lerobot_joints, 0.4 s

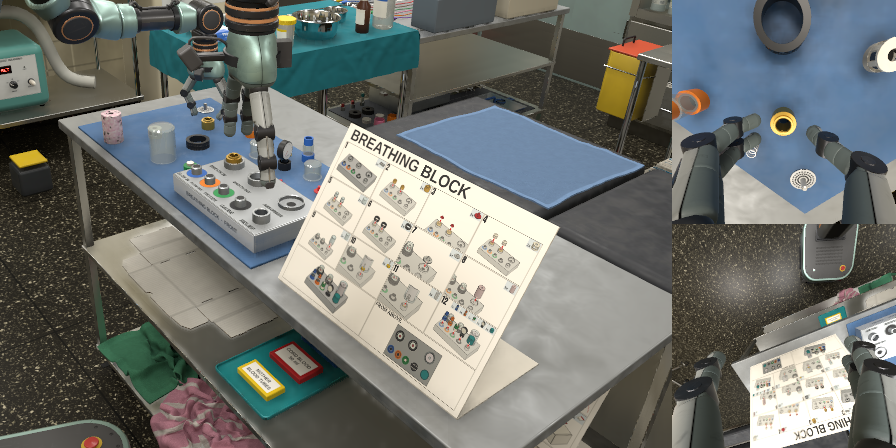R joints -14 129 120 118 -59 -63, 410 -384 364, 0 0 -100, 0 100 0, 126, tips 0 -75 146, 12 74 147, -12 74 147. L joints 27 32 55 28 -87 -45, 518 512 52, 0 -1 -100, -89 46 0, 50, tips 0 34 146, 12 -33 147, -12 -33 146. Torso joints 861. Base. Camera 216 -1167 736, 32 80 -51, 94 -34 6
{"right_j1.pos": -13.7, "right_j2.pos": 128.9, "right_j3.pos": 120.1, "right_j4.pos": 118.3, "right_j5.pos": -59.2, "right_j6.pos": -62.9, "right_grip.pos": 100, "right_thumb_x.pos": 0.0, "right_thumb_y.pos": -74.9, "right_thumb_z.pos": 145.6, "right_index_x.pos": 11.5, "right_index_y.pos": 73.6, "right_index_z.pos": 146.7, "right_middle_x.pos": -11.5, "right_middle_y.pos": 73.6, "right_middle_z.pos": 146.7, "left_j1.pos": 27.2, "left_j2.pos": 31.6, "left_j3.pos": 55.3, "left_j4.pos": 28.2, "left_j5.pos": -87.0, "left_j6.pos": -44.6, "left_grip.pos": 39, "left_thumb_x.pos": 0.0, "left_thumb_y.pos": 33.7, "left_thumb_z.pos": 145.8, "left_index_x.pos": 11.5, "left_index_y.pos": -33.2, "left_index_z.pos": 146.6, "left_middle_x.pos": -11.5, "left_middle_y.pos": -33.1, "left_middle_z.pos": 146.3, "t1.pos": 861.0, "forward.pos": 0.0, "left.pos": 0.0, "turn_left.pos": 0.0}

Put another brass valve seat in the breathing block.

{"right_j1.pos": -13.8, "right_j2.pos": 129.0, "right_j3.pos": 120.1, "right_j4.pos": 118.4, "right_j5.pos": -59.2, "right_j6.pos": -63.0, "right_grip.pos": 100, "right_thumb_x.pos": 0.0, "right_thumb_y.pos": -74.9, "right_thumb_z.pos": 145.6, "right_index_x.pos": 11.5, "right_index_y.pos": 73.6, "right_index_z.pos": 146.8, "right_middle_x.pos": -11.5, "right_middle_y.pos": 73.6, "right_middle_z.pos": 146.8, "left_j1.pos": 27.2, "left_j2.pos": 31.2, "left_j3.pos": 54.2, "left_j4.pos": 27.6, "left_j5.pos": -85.8, "left_j6.pos": -44.8, "left_grip.pos": 35, "left_thumb_x.pos": 0.0, "left_thumb_y.pos": 28.7, "left_thumb_z.pos": 145.8, "left_index_x.pos": 11.5, "left_index_y.pos": -29.2, "left_index_z.pos": 146.6, "left_middle_x.pos": -11.5, "left_middle_y.pos": -29.1, "left_middle_z.pos": 146.3, "t1.pos": 861.0, "forward.pos": 0.0, "left.pos": 0.1, "turn_left.pos": 0.0}
